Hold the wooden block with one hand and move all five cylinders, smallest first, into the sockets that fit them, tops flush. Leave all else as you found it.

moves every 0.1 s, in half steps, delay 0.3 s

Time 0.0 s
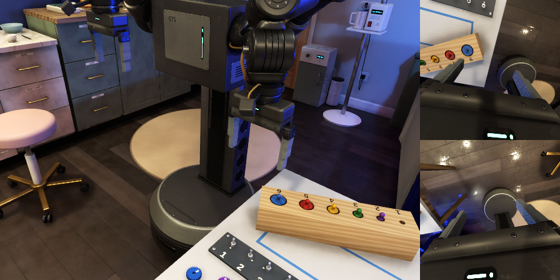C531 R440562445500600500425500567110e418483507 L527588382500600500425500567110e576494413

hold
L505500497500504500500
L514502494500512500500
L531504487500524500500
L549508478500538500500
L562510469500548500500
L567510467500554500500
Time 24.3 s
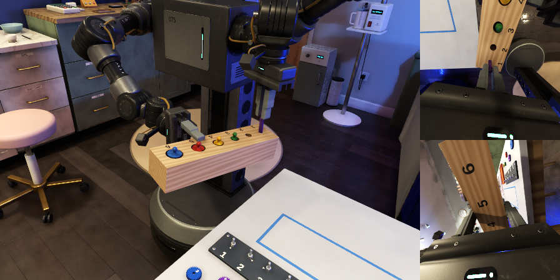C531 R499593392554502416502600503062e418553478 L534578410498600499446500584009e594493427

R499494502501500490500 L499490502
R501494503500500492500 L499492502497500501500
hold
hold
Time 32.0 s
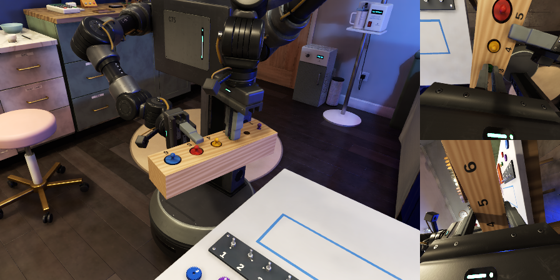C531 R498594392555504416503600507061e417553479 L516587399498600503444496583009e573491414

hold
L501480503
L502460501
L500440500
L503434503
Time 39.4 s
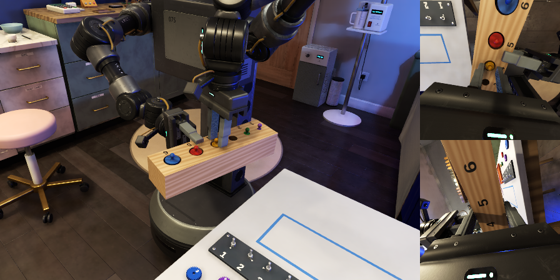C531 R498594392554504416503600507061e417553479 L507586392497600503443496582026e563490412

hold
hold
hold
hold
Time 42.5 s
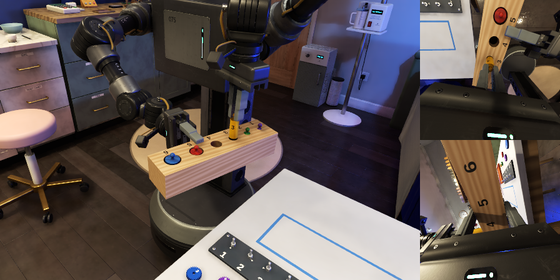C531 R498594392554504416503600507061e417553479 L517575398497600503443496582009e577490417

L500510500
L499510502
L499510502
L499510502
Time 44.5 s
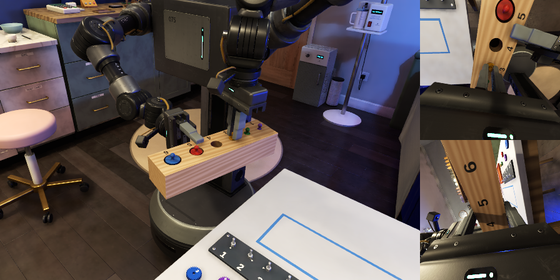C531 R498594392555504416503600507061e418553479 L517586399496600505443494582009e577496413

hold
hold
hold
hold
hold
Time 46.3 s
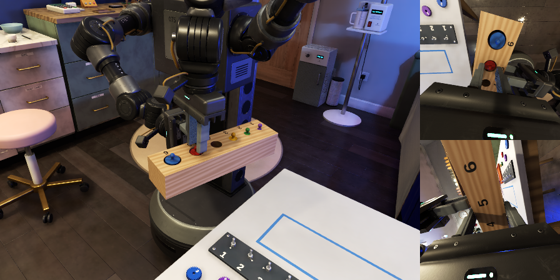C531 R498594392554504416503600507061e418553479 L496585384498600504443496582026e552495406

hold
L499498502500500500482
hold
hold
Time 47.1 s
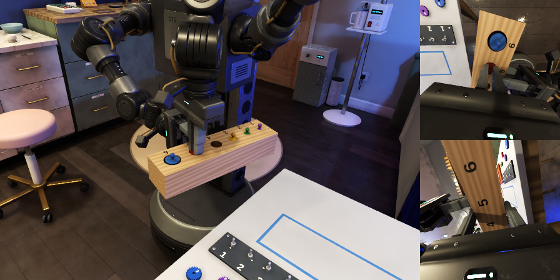C531 R498594392554504416503600507061e417553479 L496587384498600504444496582009e552495405

hold
L500480500
L500458500e508492507
L500438500e512490510
L505436504
L522452515
L541472530
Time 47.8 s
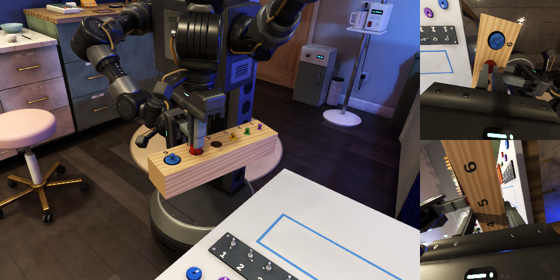C531 R498594392554504416503600507061e417553479 L496578384498600504444495582009e553494407

L550492535
L548502534e550498514
L531506522
L513502512
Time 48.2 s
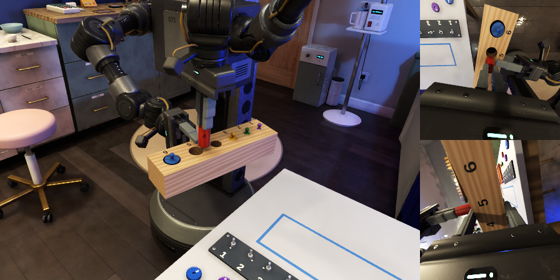C531 R498594392554504416503600507061e417553479 L503573388498600504444496582009e561491410

hold
hold
hold
hold
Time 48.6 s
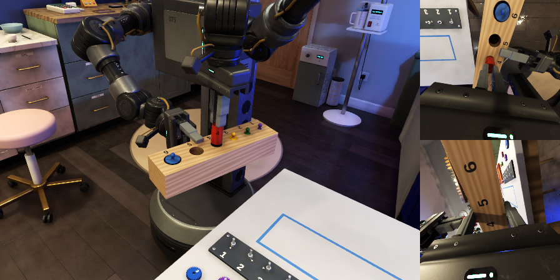C531 R498594392554504416503600507061e417553479 L507574391498600504444496582009e566491412

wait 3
L499502502
L499504502
L499506502
L499508504
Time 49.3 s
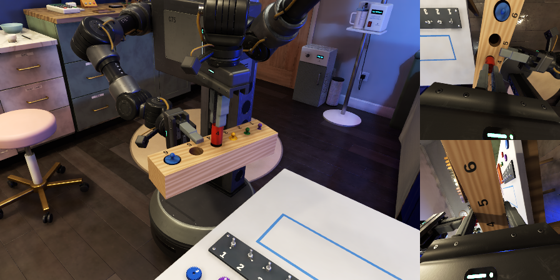C531 R498594392554504416503600507061e417553479 L507574391498600504444496582009e566491411

L499510504
L499510502
L499510502
L501510503
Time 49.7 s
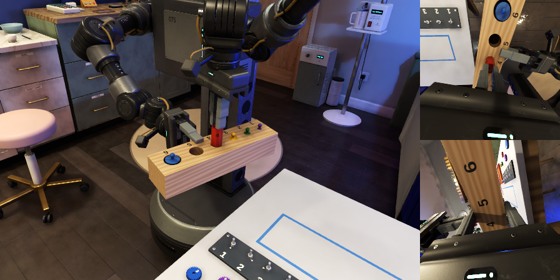C531 R498594392554504416503600507061e417553479 L507576391498600504443496582009e566492411

L501510504
L499510504
L499510502
L499508502
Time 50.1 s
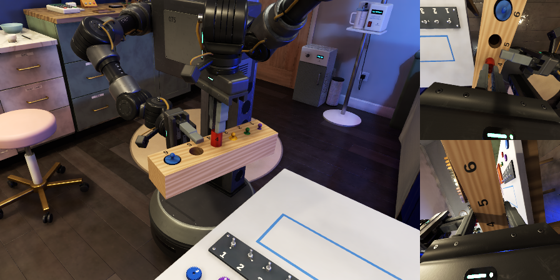C531 R498594392554504416503600507061e417553479 L507578391498600504443496582009e566493410

L499508502
L499510502
L499510502
L499510502
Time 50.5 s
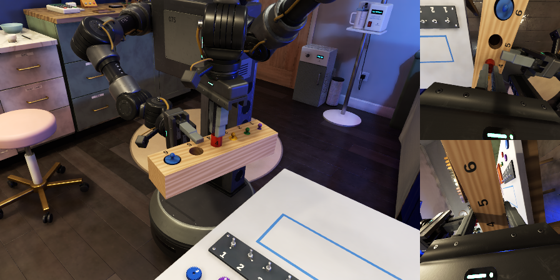C531 R498594392554504416503600507061e417553479 L507581391498600504444496582009e565494409

L499508502
L499508504
L499510504
L501510503
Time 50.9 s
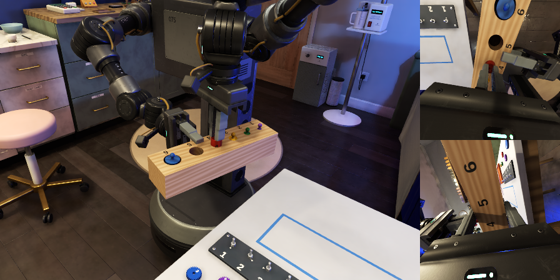C531 R498594392554504416503600507061e417553479 L507583391498600504443496582009e565496408

L501510503
L499510502
L499508502
hold
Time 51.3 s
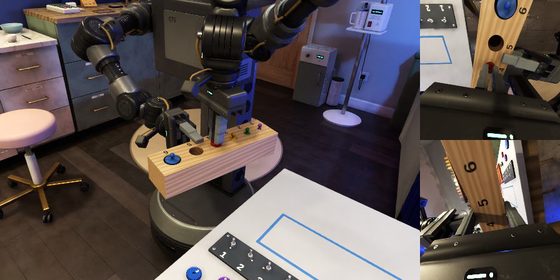C531 R498594392554504416503600507061e417553479 L507585391498600504443496582009e565497407

hold
hold
L499498504500500500517
hold
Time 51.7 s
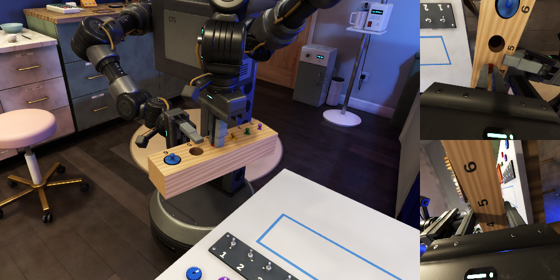C531 R498594392554504416503600507061e417553479 L507587391498600504444496582009e565497407

L499498502
hold
hold
hold
L499488502
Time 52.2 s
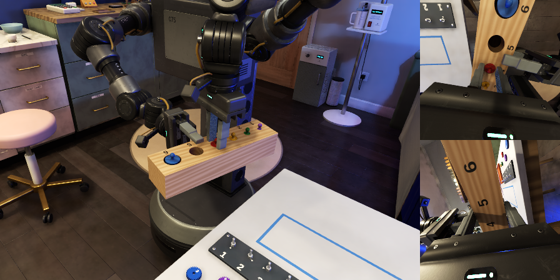C531 R498594392554504416503600507061e417553479 L507587392498600504444495582026e565497407

L498470499
L484466491
L461476477
L437492461
L421508450e412506481
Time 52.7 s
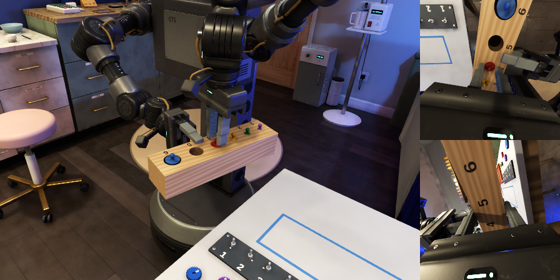C531 R498594392554504416503600507061e417553479 L506583391498600504444495582026e564495408

L421518450e417526472
L433522460e429532473
L452518472
L471512485
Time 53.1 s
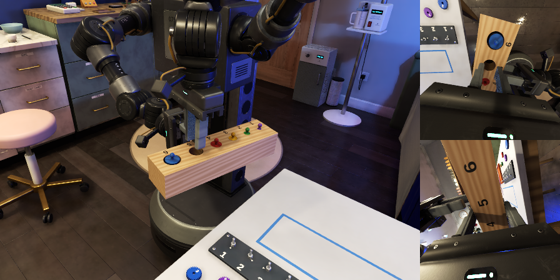C531 R498594392554504416503600507061e417553479 L489584380498600505444495582026e547496405

L487506494
L496502499
hold
hold
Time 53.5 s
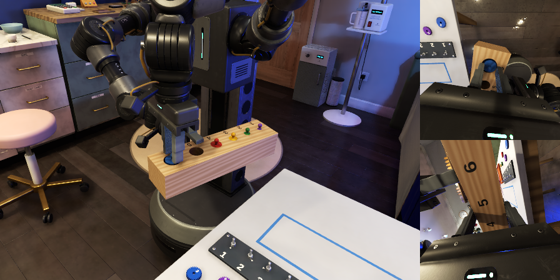C531 R498594392554504416503600507061e418553479 L484587377498600504444495582026e539499402

L499498502500500500482
hold
hold
hold
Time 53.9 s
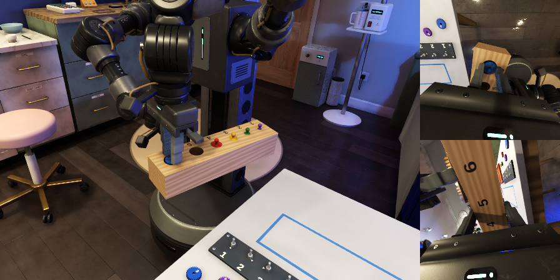C531 R498594392554504416503600507061e417553479 L484587377498600504444495582023e539499402

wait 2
L501480503
L502460501
L500440500
L503432503
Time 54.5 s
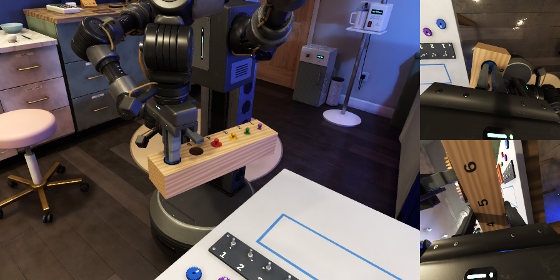C531 R498594392554504416503600507061e417553479 L484586377498600505444495582009e539498403

L522446515
L544472528
L554494534
L552502533
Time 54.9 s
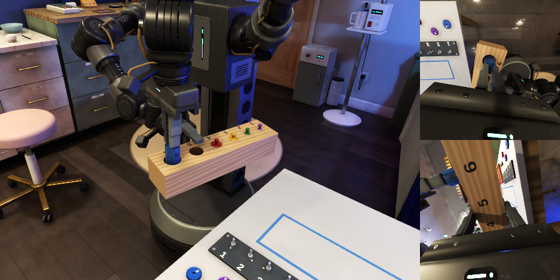C531 R498594392554504416503600507061e418553479 L485575377498600504444495582009e541492407

L533504523
L513502512
L503502505
hold
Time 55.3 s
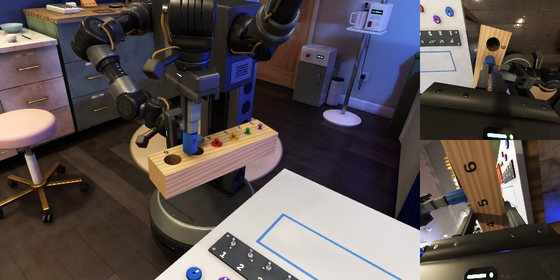C531 R499594392554504416503600507061e418553479 L496574383498600504444495582009e553492408

hold
hold
hold
hold
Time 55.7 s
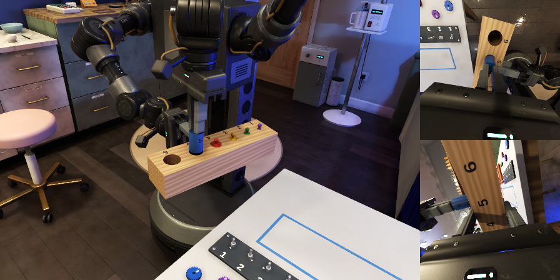C531 R498594392554504416503600507061e417553479 L496574384498600504444495582009e553492408

L499498502
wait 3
L499500504
L501504504
L501508503502500501500
L499510502
L499510502502500501500
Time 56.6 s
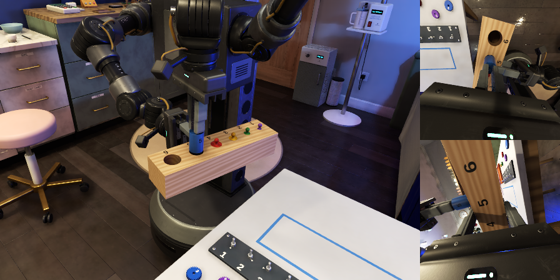C531 R498594392554504416503600507061e417553479 L496575384498600504444495582009e553492408

L499510502
L499510502
L499510502
L499508502
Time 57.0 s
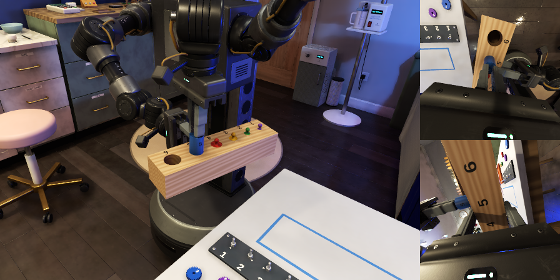C531 R498594392554504416503600507061e417553479 L496577384498600506444494582009e553494407

L499508502
L501510503
L501510503
L499510502
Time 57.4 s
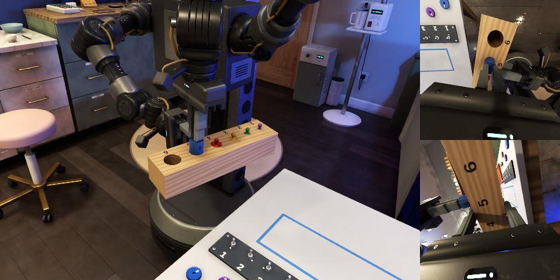C531 R498594392554504416503600507061e417553479 L496579384498600506444494582009e553495406

L499510504
L499508504
L499508502
L499508502
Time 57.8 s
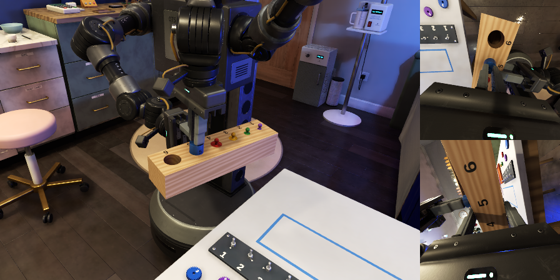C531 R498594392554504416503600507061e417553479 L496582384498600506444494582009e553496405

L499510502
L499510502
L499510502
L501510503
